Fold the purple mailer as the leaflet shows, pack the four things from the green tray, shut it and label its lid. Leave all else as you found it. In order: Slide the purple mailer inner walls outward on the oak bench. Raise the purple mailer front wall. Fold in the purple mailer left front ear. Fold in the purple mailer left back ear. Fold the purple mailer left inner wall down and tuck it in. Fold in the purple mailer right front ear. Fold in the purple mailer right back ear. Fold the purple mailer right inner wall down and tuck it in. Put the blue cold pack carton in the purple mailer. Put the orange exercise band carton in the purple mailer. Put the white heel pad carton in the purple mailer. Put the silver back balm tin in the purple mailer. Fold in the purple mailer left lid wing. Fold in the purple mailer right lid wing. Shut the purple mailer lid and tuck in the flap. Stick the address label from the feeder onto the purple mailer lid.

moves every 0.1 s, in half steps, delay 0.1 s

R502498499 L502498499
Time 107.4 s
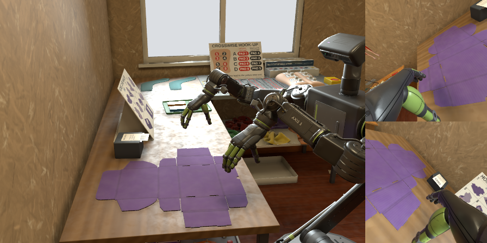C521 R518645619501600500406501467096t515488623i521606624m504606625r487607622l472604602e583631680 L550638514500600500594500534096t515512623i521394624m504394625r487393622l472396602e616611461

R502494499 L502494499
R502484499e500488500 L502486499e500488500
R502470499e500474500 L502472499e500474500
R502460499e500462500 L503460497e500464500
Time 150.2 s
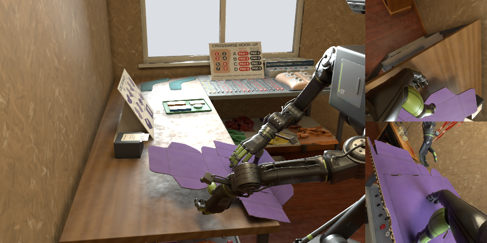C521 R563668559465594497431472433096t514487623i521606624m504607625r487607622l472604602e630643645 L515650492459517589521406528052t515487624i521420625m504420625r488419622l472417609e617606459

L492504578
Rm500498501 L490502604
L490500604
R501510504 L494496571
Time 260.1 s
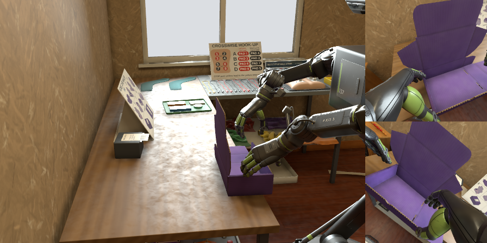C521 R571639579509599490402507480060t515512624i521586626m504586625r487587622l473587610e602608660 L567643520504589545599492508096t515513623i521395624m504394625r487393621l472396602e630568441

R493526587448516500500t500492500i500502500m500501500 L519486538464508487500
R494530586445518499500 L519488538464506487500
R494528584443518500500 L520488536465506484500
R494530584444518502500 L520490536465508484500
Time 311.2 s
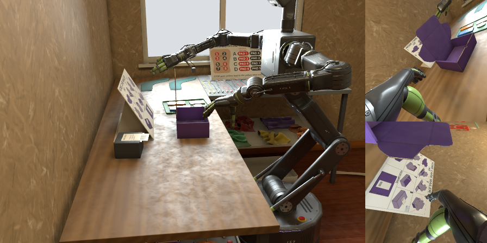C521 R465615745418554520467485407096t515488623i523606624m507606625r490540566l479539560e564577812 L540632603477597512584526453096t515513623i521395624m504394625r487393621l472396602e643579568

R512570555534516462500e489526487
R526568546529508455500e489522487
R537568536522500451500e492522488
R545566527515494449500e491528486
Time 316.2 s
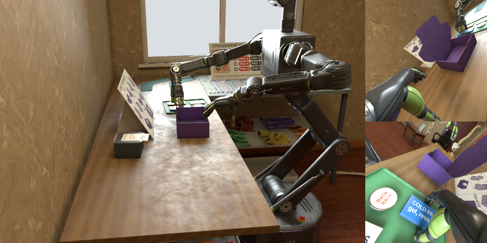C521 R497669750500600500513500401080t515499624i523595625m507594625r490540566l478539559e559606797 L540633603477597513584526453096t515513623i521395624m504394625r487393621l472396602e642579568

hold
Rt500505500i500494500m500495500
hold
Rt500505500i500494500m500495500
Rt500505500i500494500m500495500
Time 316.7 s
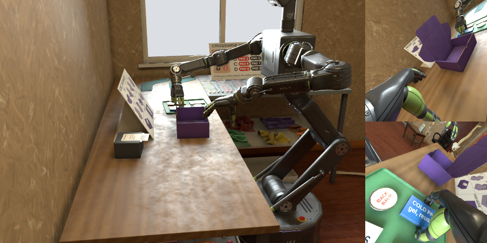C521 R497669750500600500513500401072t515503624i523589625m506591625r490540566l478539559e559606797 L540632603477597513584526453096t515513623i521395624m504394625r487393621l472396602e643579568

Rt500505500i500494500m500495500
Rt500505500i500495500m500495500
Rt500504500i500495500m500495500
Rt500504500i500495500m500495500
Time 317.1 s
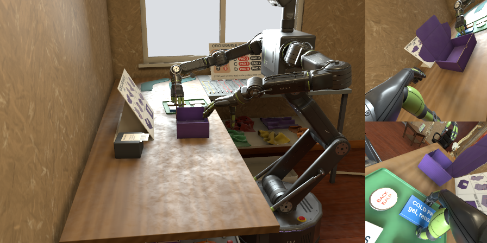C521 R497669750500600500513500401060t515509624i523582625m506585625r490540566l478539559e559606797 L540632603477597513584526453096t515513623i521395624m504394625r487393621l472396602e643579568

Rt500504500i500495500m500495500
Rt500499500i500501500m500495500
Ri500501500m500499500
Rt500507500i500497500m500498500r500500499
Rt501515499i500493500m500496499r500500497l501501498
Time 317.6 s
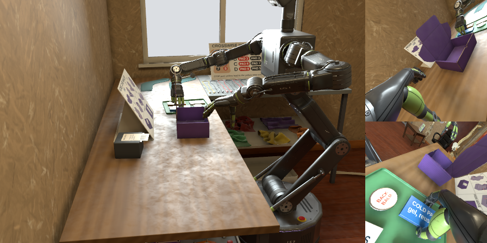C521 R497669750500600500513500401057t515509624i523581625m506580625r490540566l478539559e559606797 L540632603477597513584526453096t515513623i521395624m504394625r487393621l472396602e643579568

Rt501520498i500491499m500493498
Rt501518498m500492498r500500497l501501497
Rt501518498i499490499m500491499r500500497
Rr500500497l500500498
Ri499490499r500500497l500500498
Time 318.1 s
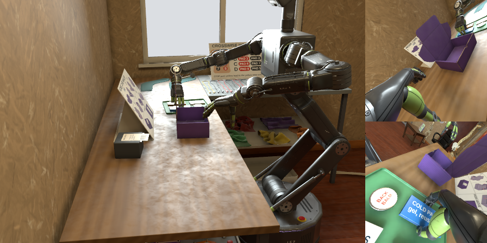C521 R497669750500600500513500401053t515512624i524580625m507580625r490540562l479540556e559606797 L540632603477597513584526453096t515513623i521395624m504394625r487393621l472396602e643579568

hold
R503496501m499491498r500500497l500501498
R504470499500502500500
R507440496500508500500r500501498l500501498
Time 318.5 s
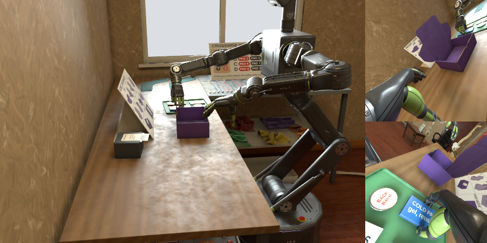C521 R497669750500600500513500401053t515512625i524579625m506580625r490540559l479541553e559606797 L540633603477597513584526453096t515513623i521395624m504394625r487393621l472396602e643579568

R515416487500520500500
R525412479500534500500
R532430470498546501500r499501499l500500499
R537456465498554501500e537476549
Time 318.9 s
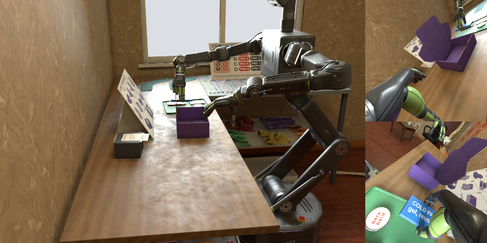C521 R501652746500600501494501400053t515512625i524579625m506580625r490541557l478541552e563600805 L540632603477597513584526453096t515513623i521395624m504394625r487393621l472396602e643579568

R540474462500558500500
R539478460498560501500r500501499
R541480459498560501500
R543482457497560499500
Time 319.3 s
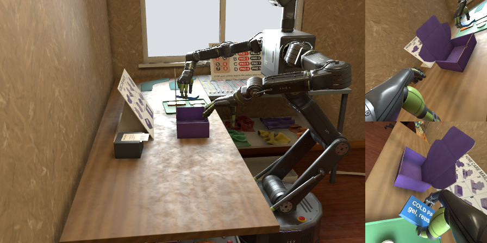C521 R509647738500600501453501412053t515512625i524579625m506580625r490542556l478541551e570596814 L540632603477597513584526453096t515513623i521395624m504394625r487393621l472396602e643579568

R535484446497560499500
R524488433497558499500
R509492411498554501500
R496496392500550500500
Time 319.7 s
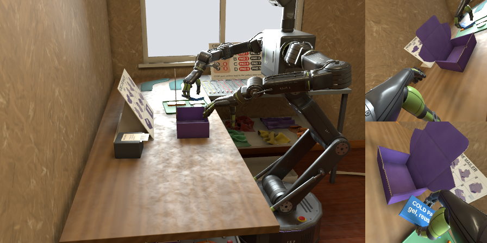C521 R515644725500600500420500440053t515512625i524579625m506580625r490542556l478541551e568598812 L540632603477597512584526453096t515513623i521395624m504394625r487393621l472396602e642579568

R491498381500550500500
R490498379500550500500e431528360
R491500381500548500500e443520352
R490502385501546502500e459514349
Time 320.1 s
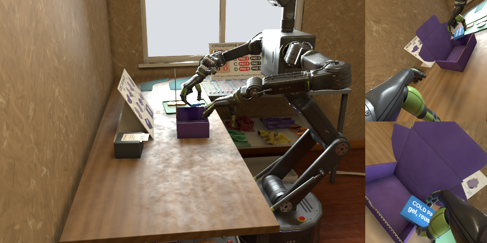C521 R513644700501600500404501472053t515512625i524579625m506580625r490542556l478541551e554606786 L540633602478597512584526453096t515513623i521395624m504394625r487393621l472396602e642579568

R487520395501536502500e479514364
R485538408501522502500e496516386
R486554439500510500500e507520426
R492560469e510522461
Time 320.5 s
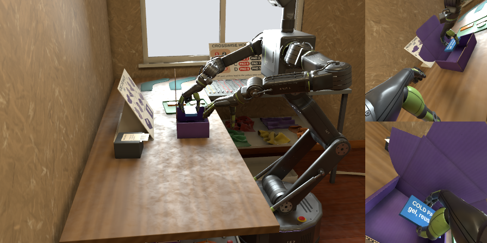C521 R511650678500600501400500495053t515512625i524579625m506580625r490542556l478541551e549609758 L540632602477597513584526453096t515513623i521395624m504394625r487393621l472396602e643579568

R496562493e512524486
R501560502e513524494
R501556504e513522496
R501554502e513522494
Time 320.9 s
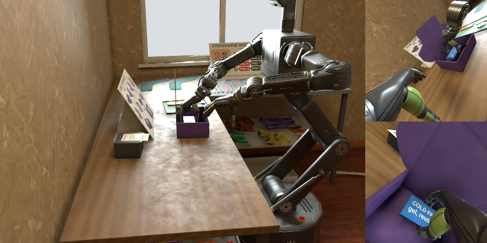C521 R510663675500600501400500495053t515512625i524579625m506580625r490542556l478541551e551614753 L540632603477597512584526453096t515513623i521395624m504394625r487393621l472396602e643579568

R501534502
hold
hold
hold
hold
